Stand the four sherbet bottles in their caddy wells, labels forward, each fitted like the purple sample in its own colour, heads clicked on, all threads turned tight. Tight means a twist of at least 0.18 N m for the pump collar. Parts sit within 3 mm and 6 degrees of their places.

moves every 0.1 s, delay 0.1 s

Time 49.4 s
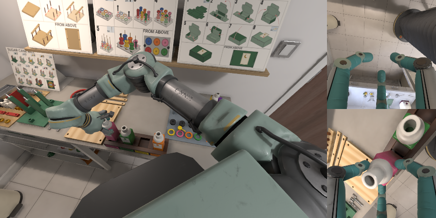C550 R429628331508591541483542411055t500466646i532519646m469519646e488550327 L379526240500600500588500548040t500528646i524486646m476486646e393490175 E475550

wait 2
R502498499
R502500499
R502502499
R502504500500501499500
R502504500
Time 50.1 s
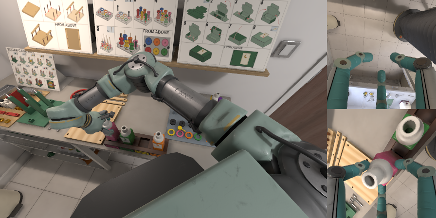C550 R429629331508591541483542411055t500466646i532519646m469519646e488550327 L379526240500600500588500548040t500528646i524486646m476486646e393490175 E475550

R502504499
R502503499
R501503499
R501504499
R501504499
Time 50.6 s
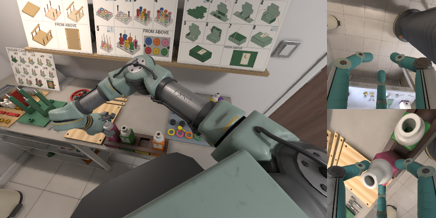C550 R429632331509591541483542411055t500466646i532519646m469519646e487552327 L379526240500600500588500548040t500528646i524486646m476486646e393490175 E475550

R502504499t500516495i475486491m525489490
R502504499
R502504499
R502504499
R502503499i473486490m524487490
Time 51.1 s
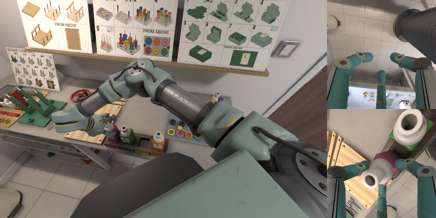C550 R429634331509591541483542411055t500467646i533519646m470520646e487554326 L379526240500600500588500548040t500528646i524486646m476486646e393490175 E475550

R501504499
R501504499
R501504499
R502504499
R502504499
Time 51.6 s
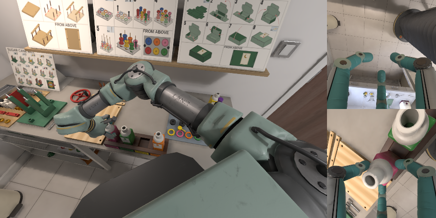C550 R429637331509591541483542411055t500467646i533519646m470519646e487556326 L379526240500600500588500548040t500528646i524486646m476486646e393490175 E475550

R502503499
hold
R502500499
hold
R501498499
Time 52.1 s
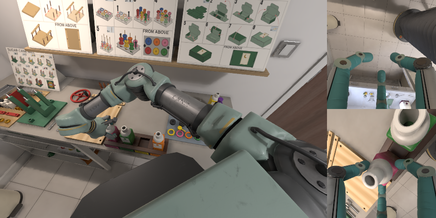C550 R429639331509591541483542411055t500467646i532519646m470519646e486557326 L379526241500600500588500548040t500528646i524486646m476486646e392490175 E475550

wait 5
R502499500t500512496i480490493m519491493
Rt500504499i493496498m507497498
Rt500499500i501500500m499500500
Rt500498500i501501500m498501500
Rt500497500i502502500m498501500
Rt500497500i503502500m497502500
Rt500494500i504502500m496502500
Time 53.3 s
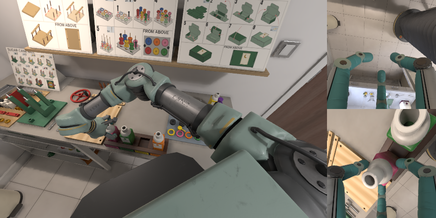C550 R429639331509591541483542411061t500463646i535520646m467520646e486557326 L379526241500600500588500548040t500528646i524486646m476486646e392490175 E475550

Ri502501500
Rt500496501m498500501
Ri499500500
R501497499
R501492498
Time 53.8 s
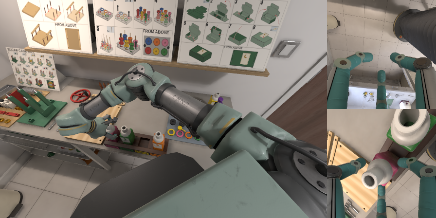C550 R429639331509591541483542411070t500457647i538522646m463522647e486557326 L379526241500600500588500548040t500528646i524486646m476486646e392490175 E475550

R500484496t500503500i497498500m503498500
R500472494t500505499i494496499m506496499
R501464492t500503500i498498500m502499500
R509462494500500501500t500507498i492495498m508495498
R519466497499500501500t500499500i501501500m499501500
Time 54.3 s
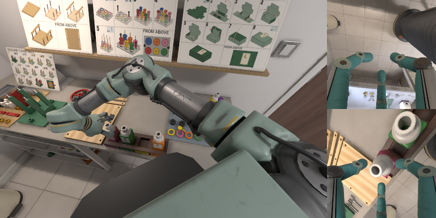C550 R430627329508591542483542411059t500462646i533519646m467519646e487549327 L379526241500600500588500548040t500528646i524486646m476486646e393490175 E475550

R536473504497500501500i502501501
R549479510495500502500
R559486515494500502500
R563493517494500502500
R564501517495500501500
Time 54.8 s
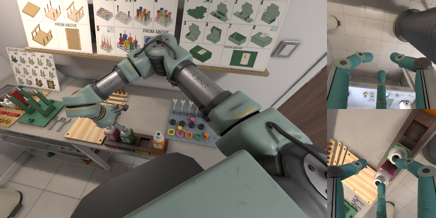C550 R447619333506593536482537409063t500460646i534520647m466520646e502542337 L379526241500600500588500548040t500528646i524486646m476486646e392490175 E475550

R563509517495500501500
R562516515495500501500
R561520513495500501500
R561523511495500500500
R560526508495500500500
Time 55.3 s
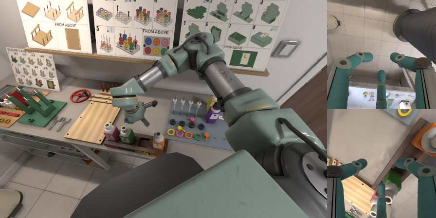C550 R474625340504596529482529406063t500460646i534520647m466520646e529544348 L379526240500600500588500548040t500528646i524486646m476486646e392490175 E475550

R559528505495500500500
R559529503495500500500
R559529501495500501500
R559530500495500501500
R559530498495500501500e559515489
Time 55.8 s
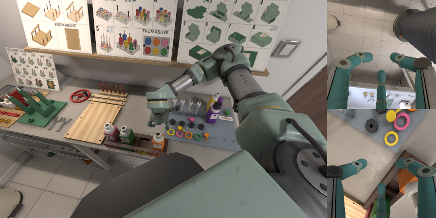C550 R499638342503598522482522404063t500460646i534520647m466520646e556553350 L379526240500600500588500548040t500528646i524486646m476486646e392490175 E475550

R558531497495500501500
R558531496496500501500
R557531496496499500500
R554530495496499500500
R549527495496499500500
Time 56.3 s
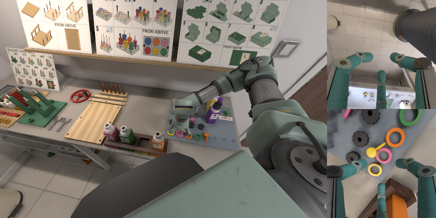C550 R524653341502599515482515403063t500460646i534520647m466520646e582560343 L379526240500600500588500548040t500528646i524486646m476486646e391490175 E475550

R538520496497500501500
R526513497
R514507498499500500500
hold
hold
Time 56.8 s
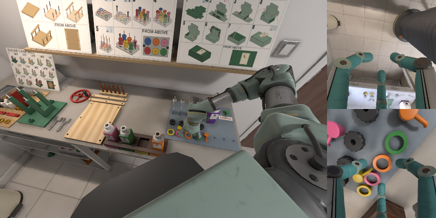C550 R538660340502599511483511402063t500460646i534520647m466520646e595563336 L379526241500600500588500548040t500528646i524486646m476486646e391490175 E475550

hold
hold
hold
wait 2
R499499499
Re497497503
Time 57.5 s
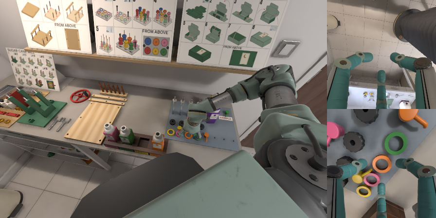C550 R538660340502599511483511402063t500460646i534520647m466520646e595563336 L379526241500600500588500548040t500528646i524486646m476486646e391490175 E475550

hold
hold
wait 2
R502501499499500500500
R502505498497500501500
R503511498494501501500
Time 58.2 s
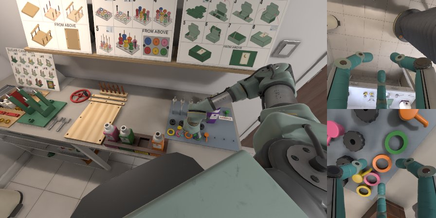C550 R537660340502599510483511402063t500460646i534520647m466520646e595562337 L379526241500600500588500548040t500528646i524486646m476486646e392490175 E475550

R503515498493501501500
R502514499493500501500
R501512499495500501500
R500506500497500501500
hold
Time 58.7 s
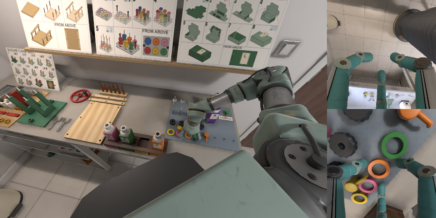C550 R538666339500600501482501402063t500460646i534520647m466520646e594565336 L379526241500600500588500548040t500528646i524486646m476486646e391490175 E475550

Rt500504500i496498500m504498500
hold
Rt500504500
Rt500504500i496498500m503498500
Rt500504500i496498500m503498500
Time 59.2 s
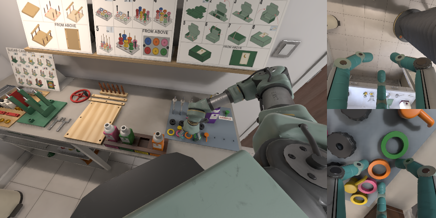C550 R538666339500600499482500402058t500464646i533519646m469518646e594565337 L379526241500600500588500548040t500528646i524486646m476486646e391490176 E475550

Rt500504500i496498500m503498500
Rt500504500i496498500m503498500
Rt500504500i496498500m503498500
Rt500504500i496498500m503498500
Rt500504500i501500500m503498500
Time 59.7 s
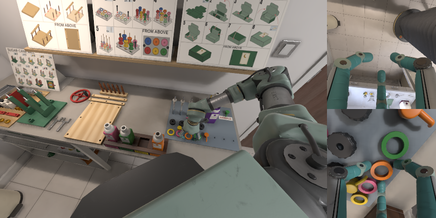C550 R538666339500600500482500402048t500469646i530517646m473516646e594565337 L379526241500600500588500548040t500528646i524486646m476486646e391490176 E475550

Rt500504500m503498500
Rt500504500m503498500
Rt500504501m503498501
Rt500504501m503498501
Rt500505500m503498500
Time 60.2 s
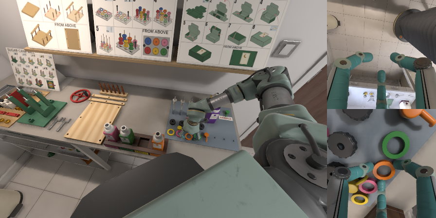C550 R538666339500600500482500402042t500475647i530517646m477513646e594565337 L379526241500600500588500548040t500528646i524486646m476486646e392490175 E475550

R501502498t500506500m505497500
Rt500502499i499500500m502499499
Rt500505498i493496499m506496498
Rt500508496i488493497m510494495
Rt500510496i486492496m512493495
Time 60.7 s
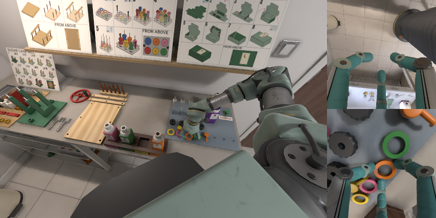C550 R538666339500600500482500402039t500477647i531518646m479512647e594565337 L379526241500600500588500548040t500528646i524486646m476486646e392490175 E475550

R501498498m512493495
R501491498i488493496m512494495
R498478495i487493496
R492463490
R483453485e498477505
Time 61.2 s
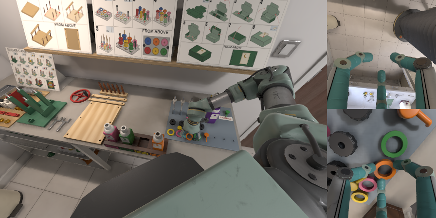C550 R537662338500600500482500402037t500478646i530517646m480511646e596562336 L379526241500600500588500548040t500528646i524486646m476486646e391490175 E475550

R473449482e487476511
R465448481
R461449481
R459449482
R459450482499500501500
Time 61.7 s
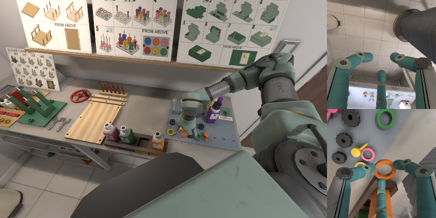C550 R526643332500600500482500402037t500478646i529517646m480511646e589554341 L379526241500600500588500548040t500528646i524486646m476486646e391490175 E475550

R458452481e458477516
R456457480e453477516
R454468481e445481515
R452483482500500500500e441492513
R457495486500500499500
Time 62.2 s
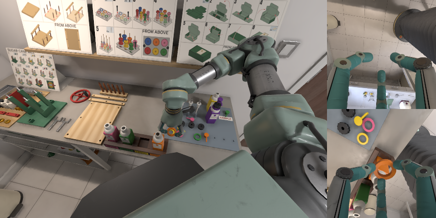C550 R505623323499600500482500402036t500478646i529517646m480511646e565544349 L379526240500600500588500548040t500528646i524486646m476486646e391490175 E475550

R467503489
R481504494m512495495
R492503496
hold
hold
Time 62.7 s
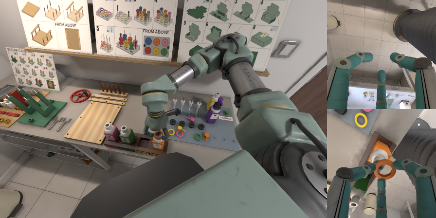C550 R493623319501600500482500402036t500478646i530517646m480512646e554545350 L379526240500600500588500548040t500528646i524486646m476486646e392490175 E475550

hold
hold
R501499500
hold
R502499501
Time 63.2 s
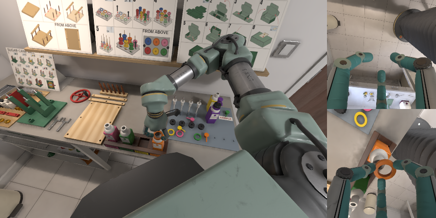C550 R493623319500600500482500402036t500478646i530517646m480512646e553546350 L379526240500600500588500548040t500528646i524486646m476486646e392490175 E475550

hold
hold
Rt500508497i487492495m513496495
R502499499
hold
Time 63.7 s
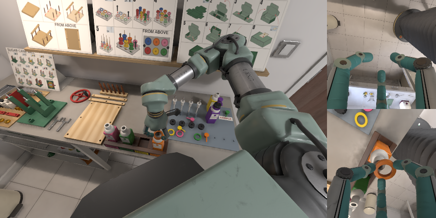C550 R493623319500600500482500402037t500478646i530517646m480512646e553546350 L379526240500600500588500548040t500528646i524486646m476486646e392490175 E475550

hold
R501500502
R500501504499500500500
R500501505499500499500
R500501505499500499500
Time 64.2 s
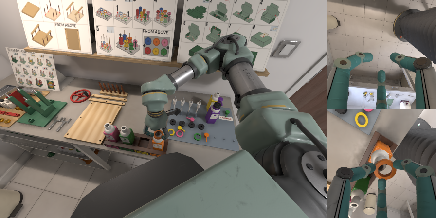C550 R493624320501600499482499402037t500478646i530516646m481512646e554546350 L379526240500600500588500548040t500528646i524486646m476486646e392490175 E475550

R500501506499500499500
R500501505
R500503504
R501504501
R501505500i486494495m511494495
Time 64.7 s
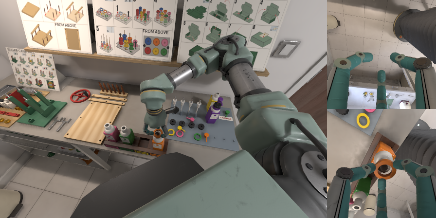C550 R493625323502600498482498402037t500478646i530516646m481512646e554547350 L379526240500600500588500548040t500528646i524486646m476486646e392490175 E475550

R501505499
R501505499
R501505499
R501505500500500500500
R501506500
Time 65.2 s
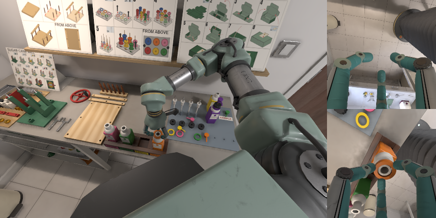C550 R493628322502600498482498402036t500478646i529517646m480512646e554548350 L379526240500600500588500548040t500528646i524486646m476486646e392490175 E475550

R502506500
R502506499i487492495m512496495
R502505499
R501505499
R501505500
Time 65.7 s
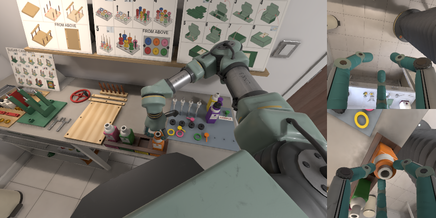C550 R493631322502600498482498402037t500478646i530517646m480512646e553551350 L379526240500600500588500548040t500528646i524486646m476486646e392490175 E475550

R501505500
hold
R502501499
hold
hold
R501499499
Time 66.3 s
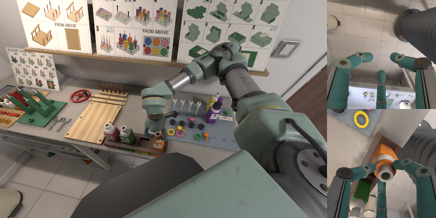C550 R492632323502600498482498402036t500478646i530517646m481512646e553552350 L379526240500600500588500548040t500528646i524486646m476486646e392490175 E475550

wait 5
Rt500504499i493497498m506498498
Rt500501500i499500500m501500500
Rt500498500i501501500m499501500
Rt500497500i502501500m498501500
Rt500496500i503501500m497502500
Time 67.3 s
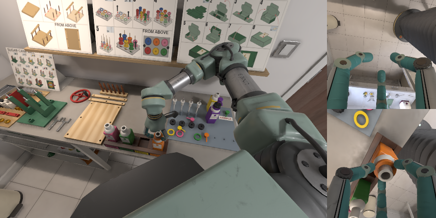C550 R492632322502600498482498402041t500476647i532518646m479513646e553552350 L379526240500600500588500548040t500528646i524486646m476486646e392490175 E475550

Rt500490500i506503500m492504500
R502499500t500491500i504503500
Ri501501500
Ri498499500m497501500
Rt500499500i496498500
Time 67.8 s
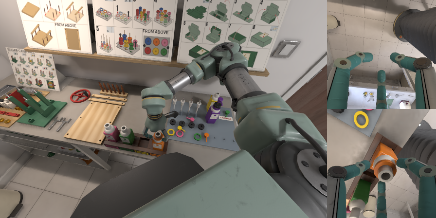C550 R493632323502600498482498402056t500466647i536520646m471517646e553552350 L379526240500600500588500548040t500528646i524486646m476486646e392490175 E475550

R501496499i494497500
R501490499
R502482500t500498500i498499500m498501500
R505474501500501500500
R512473504500503500500
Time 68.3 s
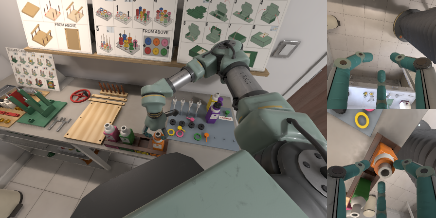C550 R493628323502600498482498402054t500465647i530517646m470517646e554550350 L379526240500600500588500548040t500528646i524486646m476486646e392490175 E475550

R523478509500506501500
R537489513500509501500
R547502516500512501500
R552515515500513500500
R552527513500514500500
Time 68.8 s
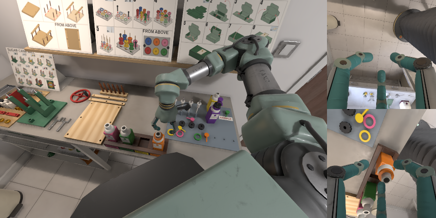C550 R506623328500600498470498405056t500464647i530517646m469518646e569546348 L379526240500600500588500548040t500528646i524486646m476486646e392490175 E475550

R550534510501514500500e547517482
R549537508501514500500e545520479
R547538508501514500500e542519478
R548538508501514499500e540518477
R548539508501513499500
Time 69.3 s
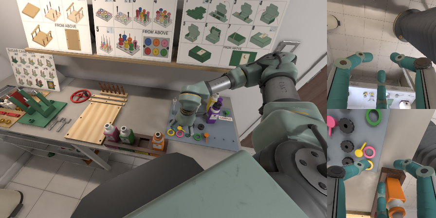C550 R527639333500600498450498413056t500464647i530517646m469518646e591554340 L379527241500600500588500548040t500528646i524486646m476486646e391491175 E475550

R548538508501513500500
R546537508501513500500
R543535507501513500500
R536529506501510500500
R526520504501507500500
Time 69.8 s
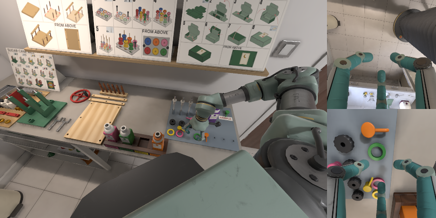C550 R547656337500600499434499425056t500464647i530517646m469518646e606560329 L379526241500600500588500548040t500528646i524486646m476486646e391490175 E475550

R516511502501504500500
hold
R502500500500501500500
hold
hold
